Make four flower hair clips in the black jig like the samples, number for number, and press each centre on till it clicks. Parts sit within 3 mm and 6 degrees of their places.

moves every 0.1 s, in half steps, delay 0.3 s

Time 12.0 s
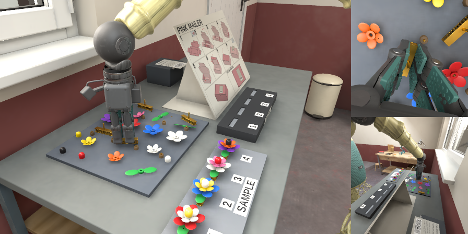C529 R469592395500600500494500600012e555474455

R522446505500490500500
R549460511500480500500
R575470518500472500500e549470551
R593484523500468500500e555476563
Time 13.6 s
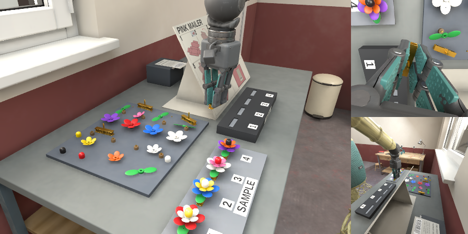C529 R531574411499600500427500568012e595458493

R518534503502482500500
R506520500500490500500
hold
hold
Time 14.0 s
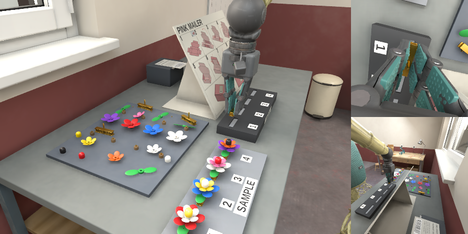C529 R542581414500600500413500550012e600462500

hold
R498510502
R500520506
R500526506
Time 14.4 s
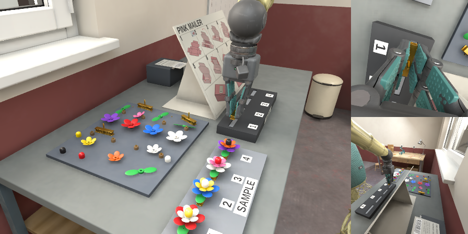C529 R543583414500600500412500547012e599463501

R500524504
R500518500
R500510500
R500506500
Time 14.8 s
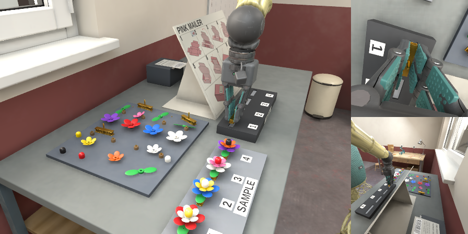C529 R543587415500600500412500547012e598464501

R500506500
R498508498
R498506498
hold
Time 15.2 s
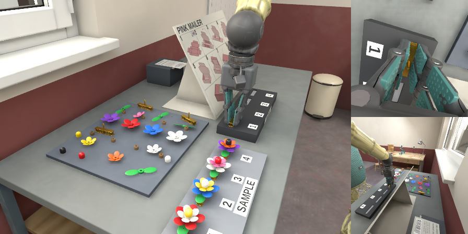C529 R543589416500600500412500547012e596465501

hold
R500504498500500500508
hold
hold
hold
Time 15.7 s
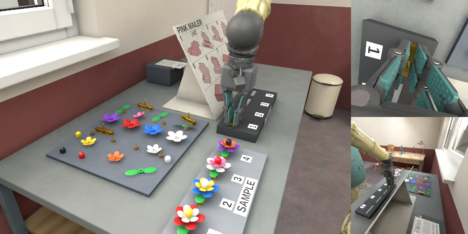C529 R543590416500600500412500547012e596465500

R500490500
R500478500e512498509
R498462500e522494509
R498446500e528486508
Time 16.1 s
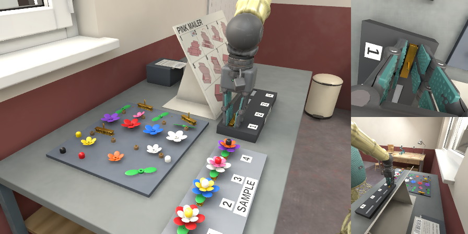C529 R543591415500600500412500547020e595465500

R484442497500498500540e522486503
R462450496500496500540
R434468494500494498540
R410480491500492498540e455508473
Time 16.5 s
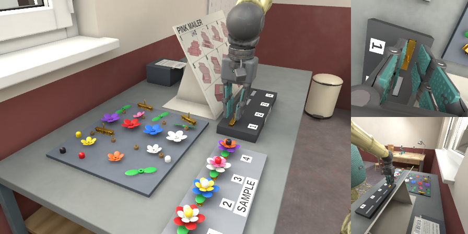C529 R542583416500600500412500547020e600463502

R398494490500492500524e442516471
R398510490500492500500e436522468
R410526491500492502500e438526469
R430544494500492502500e445530475
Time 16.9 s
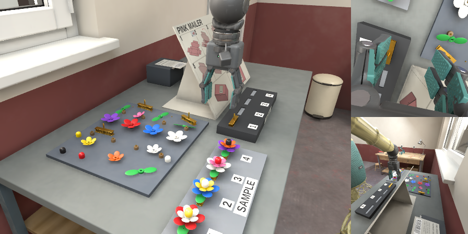C529 R529575414500600500410500543073e596463498

R456548498500492502500e459528484
R480542499500494502500e472522492
R496528498e486512497
R500512498
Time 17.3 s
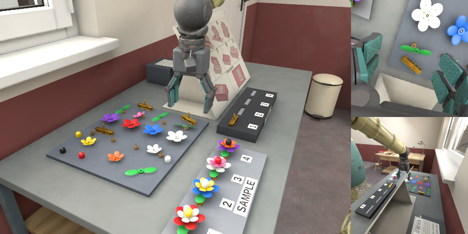C529 R510580412501600500407501538086e583468492

hold
R500500500
hold
hold
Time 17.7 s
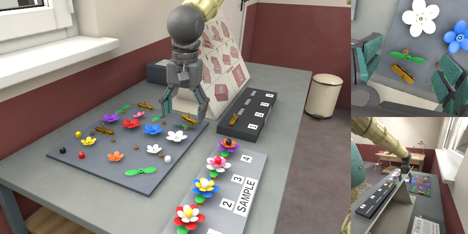C529 R508586412500600500406501535086e579471491

R500508500500498500493
R500516502
R500528502
R500534500
R500534500
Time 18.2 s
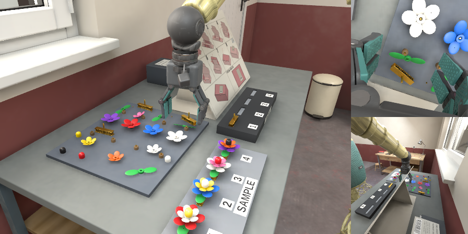C529 R508587412500600500406500535083e579472491

R500528498e488516499
R500518498
R500510500
R500504500
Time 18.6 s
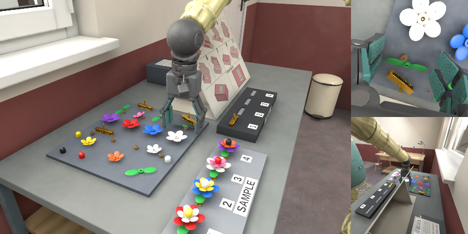C529 R507594413500600500406500534079e576474490

hold
R500500500500500500491
hold
hold
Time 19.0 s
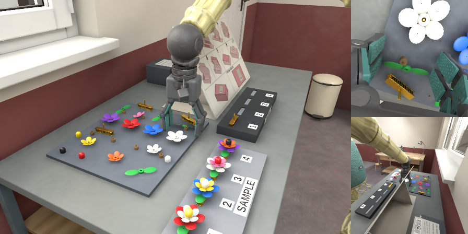C529 R507596412500600500406500534079e575476490

hold
hold
hold
R502488498
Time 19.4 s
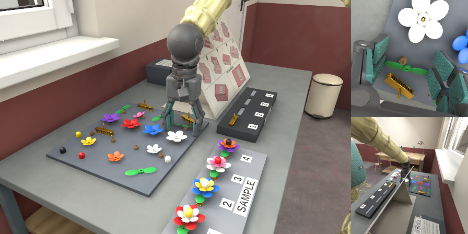C529 R507596413500600500406500534070e575475490

R502470498
R500442498e524478507
R500422498e530472510
R498420498e528472506
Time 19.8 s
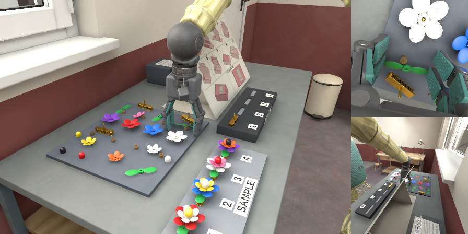C529 R507595413500600500406500534070e576475490

R490430493500504500500e518474495
R471448476500512500500e495480474
R450462461502518500500e471484452
R431478444500522498500e450492435
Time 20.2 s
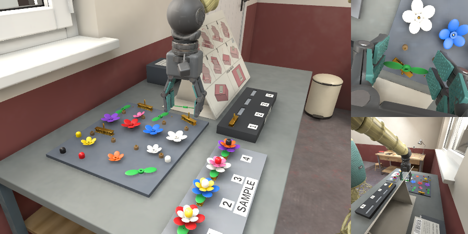C529 R507579412500600500406500535070e581469491

R417490435500526500500e438500424
R414498433500526500500e434508418
R416504433500526500500e436512418
R419516435500526502500e438520420
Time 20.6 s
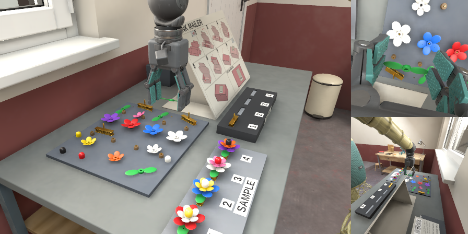C529 R495572403501600500412501548070e576466482

R425534442500526502500e440528427
R442552455500524502500e449532439
R462564470500524502500e460532456
R481556485500520502500
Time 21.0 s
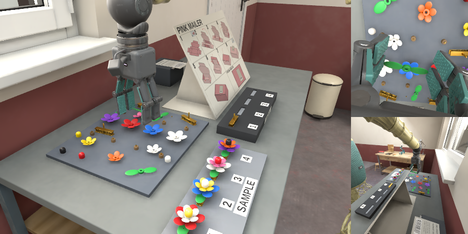C529 R478574389501600500423501564070e563469465

R492542496500514502500
R498536500
R500536500500502502500
R500534500
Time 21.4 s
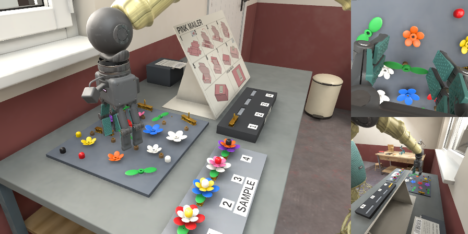C529 R471585383501600500434500575070e554475454

R502530500
R502522500
R500516500e496512506
hold
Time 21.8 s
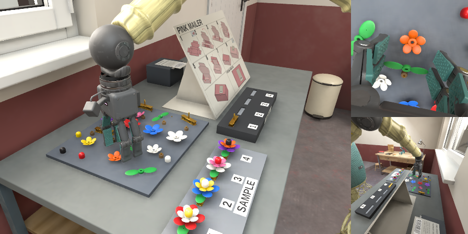C529 R470593383500600500436500577070e551478452

hold
hold
hold
hold
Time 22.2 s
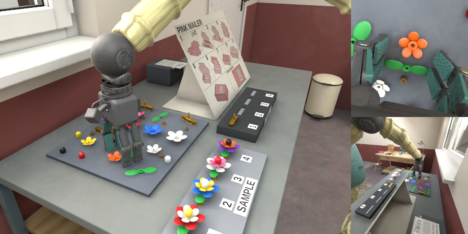C529 R470596383500600500436500576070e550480453

R500500500500500500508
hold
hold
hold
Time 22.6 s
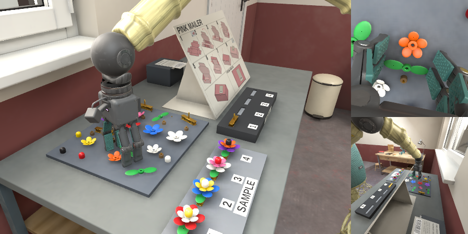C529 R470596383500600500436500576070e550480453

R502498500
R502490500
R500480500500500500508
R500468500
R500460498
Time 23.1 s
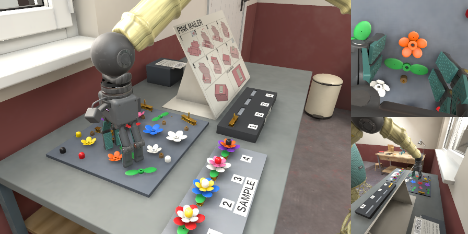C529 R471596383500600500436500576078e550480453

R500464498
R498476498
R498488500
hold
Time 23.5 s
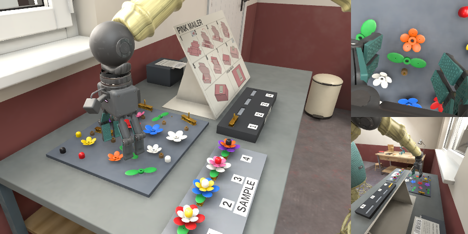C529 R471590383500600500436500577086e552477453

hold
hold
R500508498500498500493
R502518500500496500500
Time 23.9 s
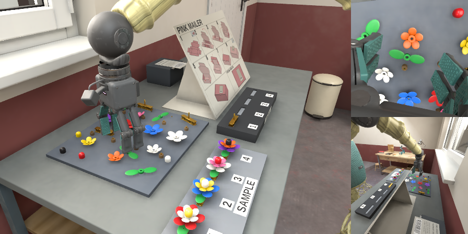C529 R470586383500600500436500576086e553475453

R502528500500496500500e492518504
R500534500e490522503
R500534500
R500528500
R500518498
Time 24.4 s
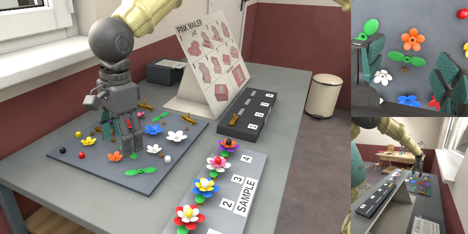C529 R471590383500600500434500575079e552477453

R500510500
R500504500
hold
R502498498500500500490
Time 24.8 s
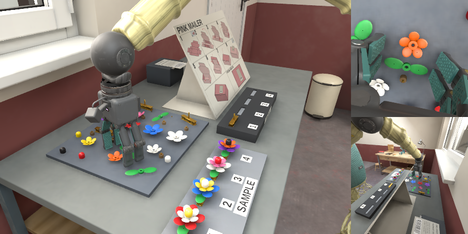C529 R470596383500600500434500575079e550480453

hold
R500500500
hold
hold
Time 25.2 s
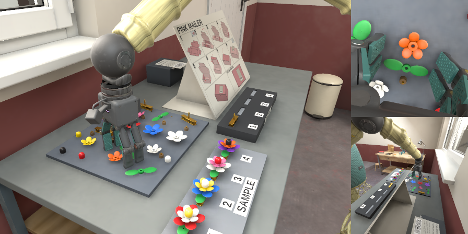C529 R471596383500600500434500575078e550481453

hold
R500488500
R500468500
R500440500e516476509
R502424500e519470511
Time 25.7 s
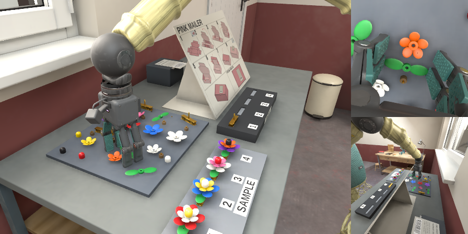C529 R471596383500600500434500575069e550480452

R508430502500504500500e524466509
R518444505500508500500e526466509
R539460512500520498500e533460516
R559470521500530500500e543450522
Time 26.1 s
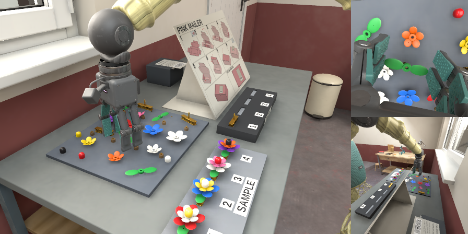C529 R471583383500600500434500575069e553475454

R577482526500536500500e551446527
R585490529500538498500e555448527
R588498531500538498500e557452527
R586500535500538498500e557454525
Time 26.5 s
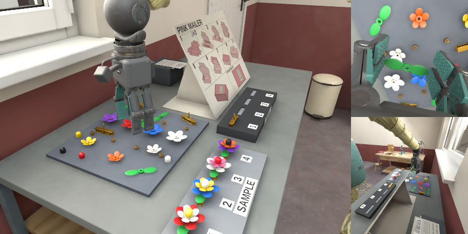C529 R480575387499600500448500585069e561466458

R586500539500538498500e559454525
R584498541500536498500e559456523
R582500545500536498500e561458523
R580500546500538498500e563460522
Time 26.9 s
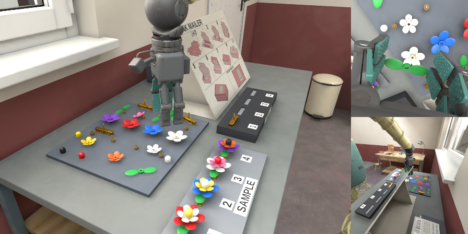C529 R499575394499600500474500597069e573455464

R577500550500538498500e565464522
R575500554502538498500e565466522
R575504556502538498500
R571510554500538500500
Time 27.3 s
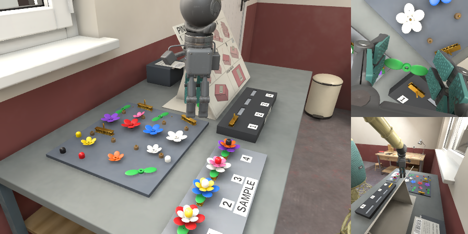C529 R516575404500600499502501600069e587446469

R560520545500536500500
R546528535502534498500
R527530522502528498500e503490486
R512524509500520498500
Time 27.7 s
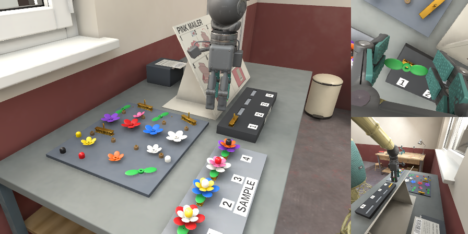C529 R532576416499600499530501595069e601439473

R504514504500512498500
hold
hold
hold
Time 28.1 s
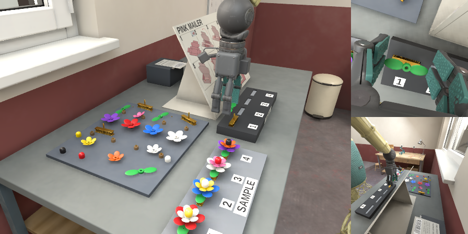C529 R537582420500600500547500588069e603436471

hold
R506504494500498500500
R513506491
R513508491
R508508494
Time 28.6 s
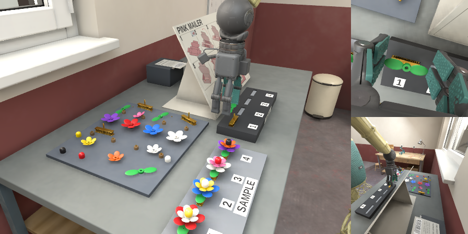C529 R537582420500600500548500588069e602436470

R504510496
R502508498
R500508500
R500510500
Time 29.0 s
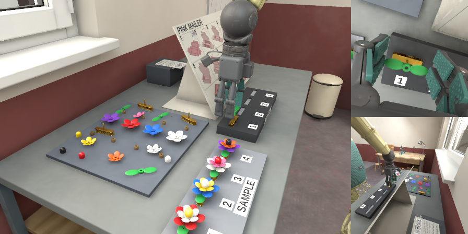C529 R539584419500600500547500588069e602436469

R500516500
R500520500
R500518500
R500514498e488506499
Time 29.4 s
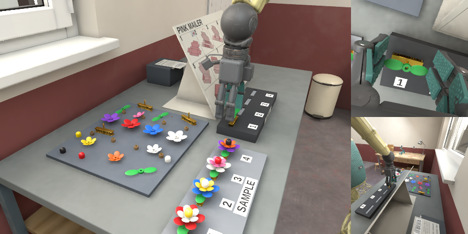C529 R540586419500600500547500588069e600436468

hold
hold
hold
R500500500
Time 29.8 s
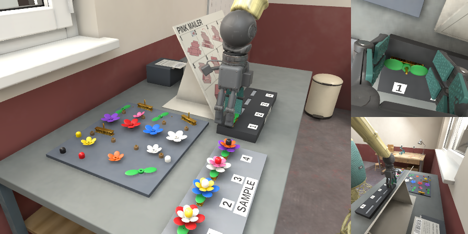C529 R540590419500600500547500588069e597437466

R500500500500498502509
hold
R502500500500500500500
hold
